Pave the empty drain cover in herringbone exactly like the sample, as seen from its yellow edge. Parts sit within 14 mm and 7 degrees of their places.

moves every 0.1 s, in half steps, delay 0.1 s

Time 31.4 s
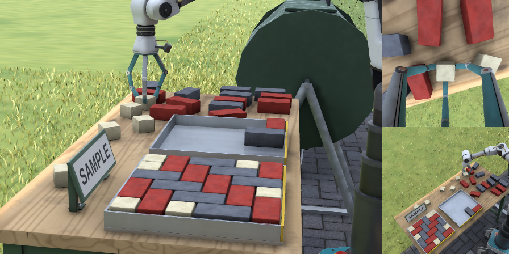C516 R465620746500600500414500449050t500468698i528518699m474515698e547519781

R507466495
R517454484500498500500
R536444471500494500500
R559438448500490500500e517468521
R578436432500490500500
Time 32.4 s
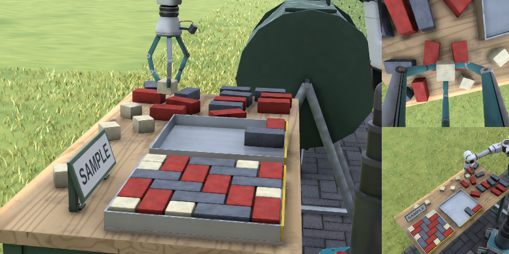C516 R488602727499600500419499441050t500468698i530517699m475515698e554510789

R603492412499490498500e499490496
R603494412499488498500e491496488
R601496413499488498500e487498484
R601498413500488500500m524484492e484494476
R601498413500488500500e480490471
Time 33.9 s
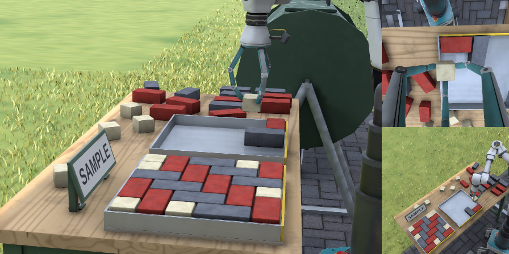C516 R546603676499600501436500423050t500468698i529516699m475515698e539505762

Re498508501
R505502496
R501498497498500501500t501525494i469476487m523485492
hold
hold
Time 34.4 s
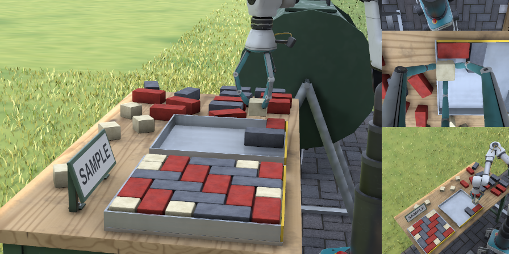C516 R548605674500600500437500422050t500468698i529516699m475515698e538507762

hold
R499502498
R497510499501502502500
R497524499
R501536497
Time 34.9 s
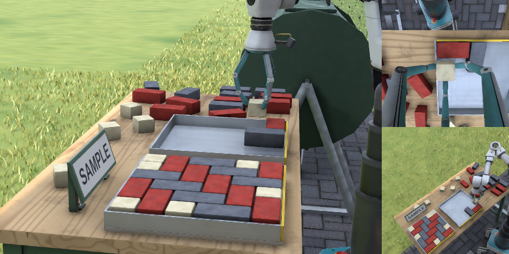C516 R548606674500600500437500423050t500467698i529516699m475515698e538508761

R504542499t501525493i469475487m522485492
R504542500e497526503
R507534501e499520507
R507524501e500514504
R506516500e500512506
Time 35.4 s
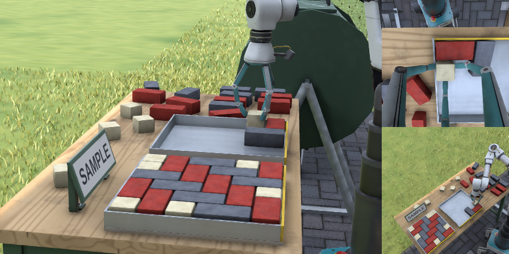C516 R548615675499600500436500423051t500467698i529516699m475514698e537513760

R504510500t501519496i476481491m516489495e502508510
Rt500506499i492493498m506496499e502506506
R502502499t500499500i501500500m499500500
R497498499t500499500i501500500m499501500
R496498500t500498500i501500500m499501500
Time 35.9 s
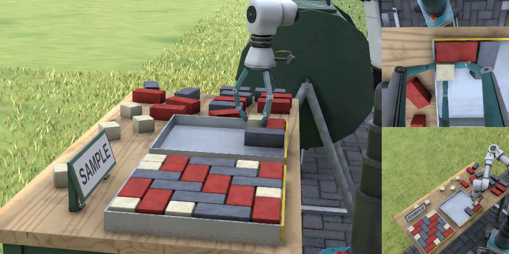C516 R548617675499600500437500423054t500466698i531518699m473515699e537514760

Rt500498500i501500500m498501500
Rt500494500i504503500m494504500
Ri505503500m492504500
Rt500495501i503502500m494504501
Rt500499501m496502501
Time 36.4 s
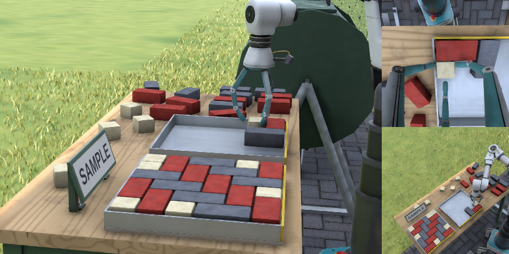C516 R547617675499600500436500423067t500460699i536520699m467519699e537514761

R502496499
R502492499
R499484503
R492474518
R483464539t500502500i498499500m501499500
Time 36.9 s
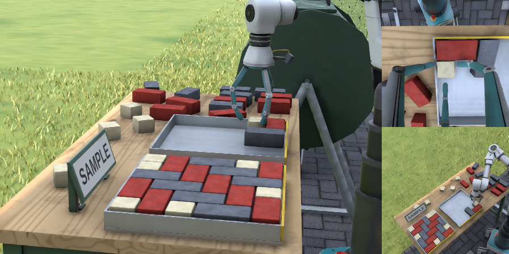C516 R547615676499600500436500423069t500459699i536520699m464520700e538513762

R472460571t500505499i494497499m506497499
R464462598t500501500i499500500m501500500e559476610
R457470618e574484626
R457478625i502501501e583494626
R462488627e589508620
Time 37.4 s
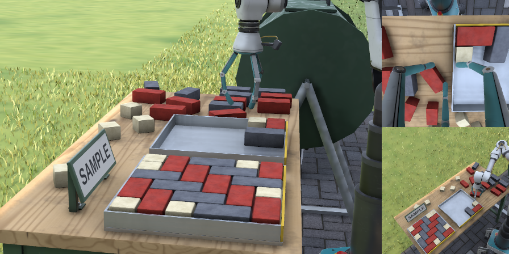C516 R539608696499600499436499423066t500461699i534520699m466520699e550509784

R467494627502502499500e592514608
R472498630e599518603
R474498631e602522595
R479496631e606530589
R483496631e610532581
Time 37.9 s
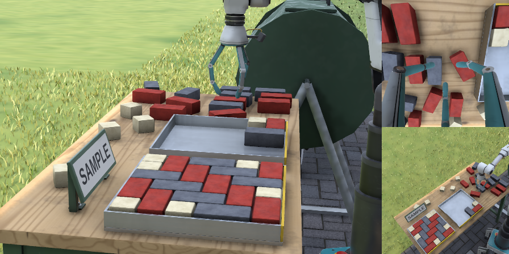C516 R532607724500600499436499423066t500461699i534520700m466520700e571513805

R490498631e610534570
R494498631e611534563
R499498632
R504496634
R508498634
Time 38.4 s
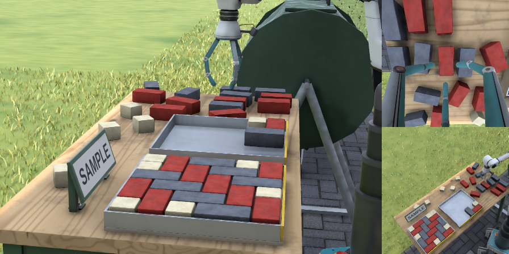C516 R531607753500600499436499423066t500461699i534520700m466520700e594521818

R512498633
R517500629502502499500
R519504619
R520510600e573528510
R516516578e556526506
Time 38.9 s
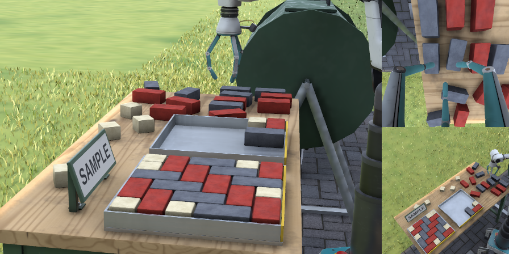C516 R534608780500600499435499424066t500461699i534520700m466520700e615527823

R511518549
R507518527
R504512509
hold
R504500499
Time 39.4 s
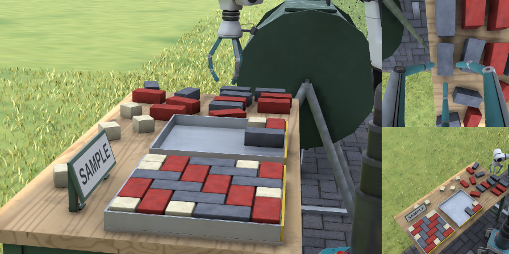C516 R535612787500600500435500424066t500461699i534520700m466520700e619530823

hold
hold
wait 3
R502506499
R502516499500502500500
R502530499
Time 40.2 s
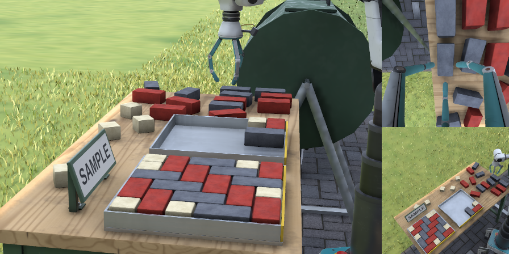C516 R535613787500600500435500424066t500461699i534520700m466520700e619530823

R501534497
R503532497
R503526497t500503500i497499500m502498500
R501514497501500502500t500508500i493496500m507496500
R502508499t500512500i489494500m510494500
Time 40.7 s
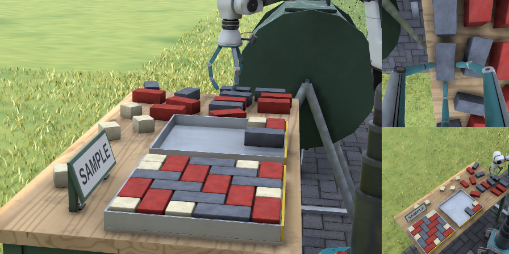C516 R535620787500600500435500424060t500464699i531518700m468518700e617529823

Rt500502499i497498499m503498499
Rt500510497i486491496m512493496
Rt500520494i474483491m524487492
Rt500526493i468480489m529483490
Rm528484490
Ri470479488
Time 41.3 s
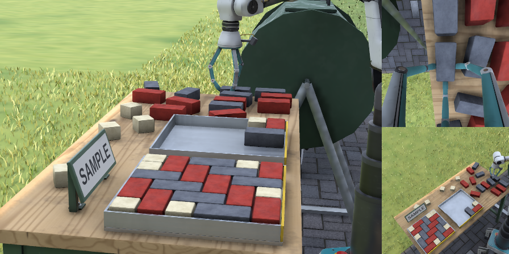C516 R535620787500600500435500424050t500468698i527518699m475515698e617529823

Ri471478489
R503496497
R503494497
R503492497
R504488499i472477489
R502482499
R502474499
R501466497i471477488m525486492
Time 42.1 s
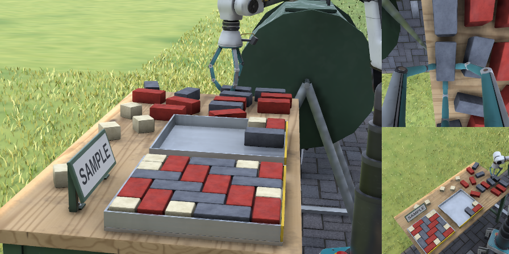C516 R535619787500600500434500424050t500467698i528517699m476514698e618529823

R503454490
R501442480
R501434454
R501432426499500498500
R499440399
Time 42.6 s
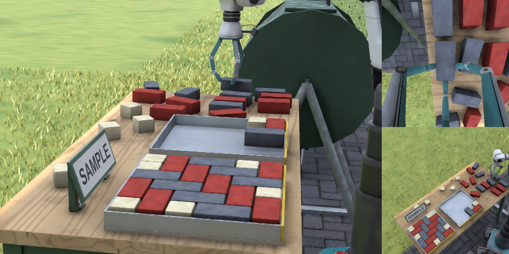C516 R535610782499600500434500424049t500467698i529517699m476514698e616528823

R498450382i470476488m523486492
R501466373499498498500
R500476371
R502486370
R500490371499500498500
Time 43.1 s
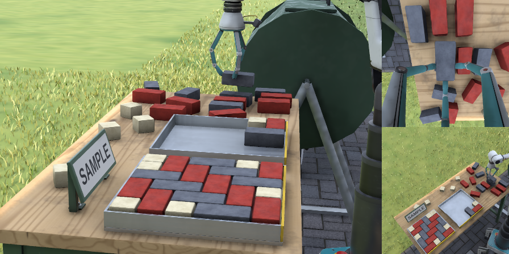C516 R534602758500600500435500424049t500467698i529517699m476514698e599522820

R500494371i471475487
R500494371499498496500
R500496371
R500494371
R501496373
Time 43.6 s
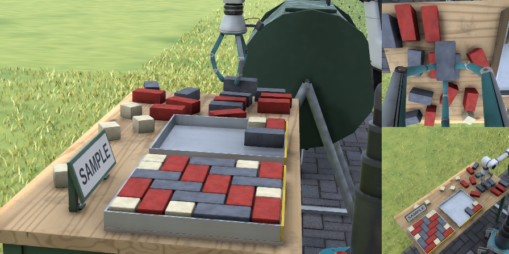C516 R534601730502600500436501423049t500467698i529516699m476514698e574516808

R502494370
R500494371i470475487m522487493
R500496371499498498500
R500496371
R500496371
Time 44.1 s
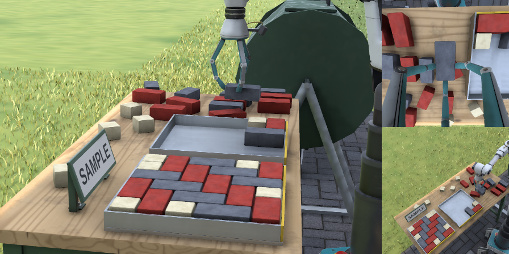C516 R533602703502600500436502423049t500467698i529516699m476514698e552513788

R500494371
R501494373497500499500
R503496378m521487494
R502500387499498498500
R501504405499498498500
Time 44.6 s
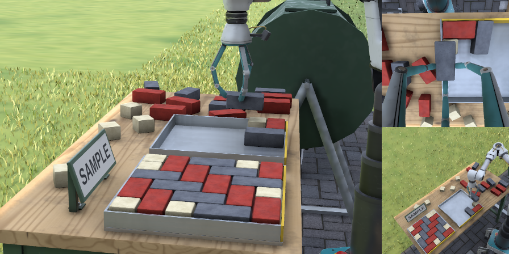C516 R533602676503600500436502423049t500467698i529516699m476514698e538514764

R500508425
R502510452
R502508473
R502504488t501525493i470474487m520487494
hold
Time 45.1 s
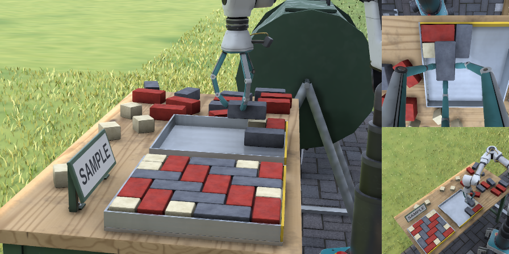C516 R533604664503600500437502422049t500467698i529516699m476514698e535516754

R502498499
hold
hold
Rm519487494e504416483
hold
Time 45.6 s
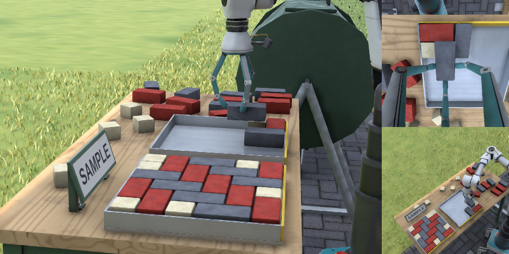C516 R533605664503600500437502422050t500467698i529516699m476514698e535514753

hold
R500502500499502498500
R492512501t501525493i470474486m518488494
R494526502
R498536501
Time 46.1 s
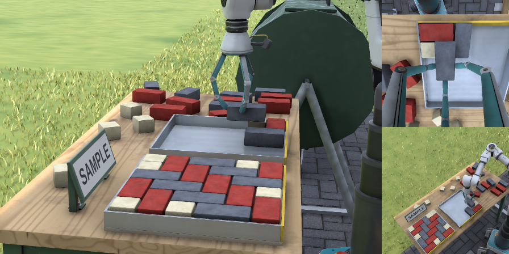C516 R532606664504600499437502423050t500467698i529516699m476514698e535507752

R502542499
R504544499
R506536498
R507528497t501525494i470473487m517489495e497516499
R506516498e499506496
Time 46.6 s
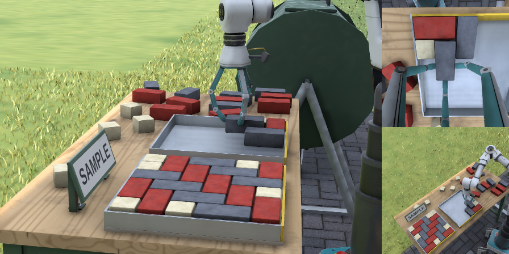C516 R532616664504600499437502423050t500467698i529516699m476513698e534512750

R504510499t501519495i477481491m513492496
Rt500507499i492493498m504497499
R504502499t500499500i501500500m499500500
R499498498t500499500i501500500m499501500
R497496499t500499500i501500500m499501500
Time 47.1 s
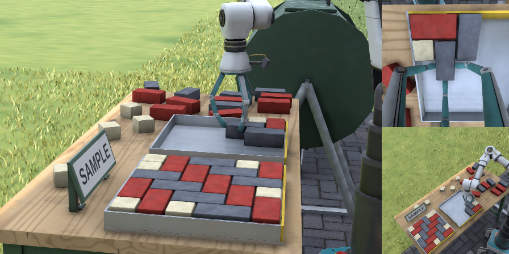C516 R532618664504600499437502423053t500465699i530517699m475514698e534513750

R497494499t500499500i502501500m498501500
Rt500495500i505503500m494504500
Rt500493500i505503500m491505501
hold
Rt500499501i501501500m496503501
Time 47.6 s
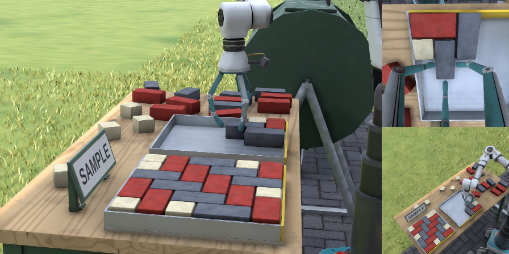C516 R532618664504600499437502423067t500458699i535520699m467519699e534513750

hold
Rm499501500
R502500499
hold
hold
R502492499
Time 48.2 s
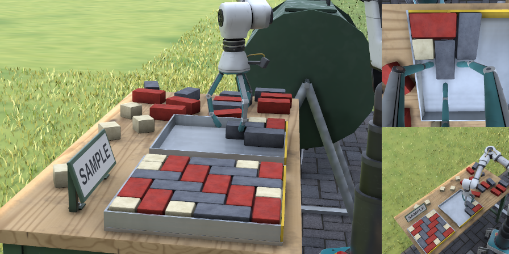C516 R532618664504600499437502423070t500458700i536520699m464521699e534513750

R502484499
R502470506
R502460516500502500500t500502500i498499500m501499500
R504456542501504502500t500505499i494497499m506496499
R504458569501506502500t500502500i499499500m501499500
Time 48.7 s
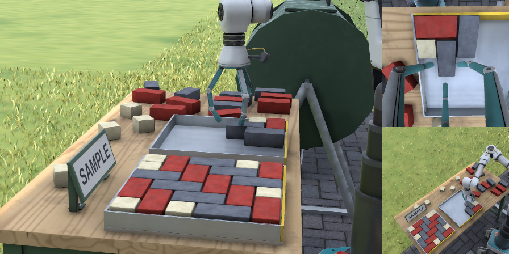C516 R531612667504600499436502423065t500461700i534519699m466519699e535510754

R505466599501506502500e539478603
R506476618e552488619
R505486627501506502500e562494624
R508492628
R507498626503506501500
